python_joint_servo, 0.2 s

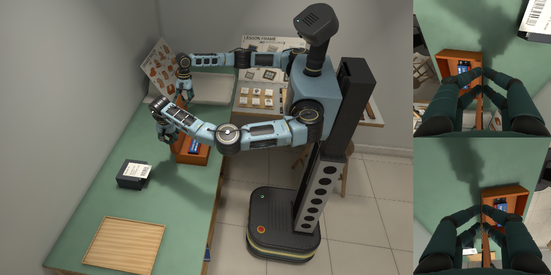R joints 78 19 -64 51 78 -94 -144, 617 -136 189, -1 21 -98, -99 12 3, 0, tips 19 -8 130, 19 5 130, -19 6 131, -19 -7 131. L joints 81 21 -71 51 84 -91 -146, 617 144 189, -1 -21 -98, 100 9 -2, 0, tips 19 7 130, 19 -6 130, -19 -6 131, -19 7 131. Torso joints 703. Base. Camera 271 984 1027, 15 -71 -68, -98 -18 -3
right.servo_j([1.364, 0.329, -1.124, 0.897, 1.360, -1.635, -2.508])
right.gripper.move(0.000)
right.move_thumb(0.019, -0.008, 0.130)
right.move_index(0.019, 0.005, 0.130)
right.move_middle(-0.019, 0.006, 0.131)
right.move_ring(-0.019, -0.007, 0.131)
left.servo_j([1.411, 0.361, -1.232, 0.895, 1.459, -1.595, -2.550])
left.gripper.move(0.000)
left.move_thumb(0.019, 0.007, 0.130)
left.move_index(0.019, -0.006, 0.130)
left.move_middle(-0.019, -0.006, 0.131)
left.move_ring(-0.019, 0.007, 0.131)
torso.move(0.703)
base.move(0.000, 0.000, 0.000)

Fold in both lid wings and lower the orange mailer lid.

right.servo_j([1.314, 0.443, -1.132, 1.166, 1.319, -1.589, -2.016])
right.move_thumb(0.019, 0.012, 0.118)
right.move_index(0.019, -0.025, 0.109)
right.move_middle(-0.019, -0.025, 0.109)
right.move_ring(-0.019, 0.025, 0.109)
left.servo_j([1.365, 0.484, -1.226, 1.176, 1.406, -1.539, -2.044])
left.move_thumb(0.019, -0.013, 0.119)
left.move_index(0.019, 0.025, 0.108)
left.move_middle(-0.019, 0.026, 0.108)
left.move_ring(-0.019, -0.025, 0.108)
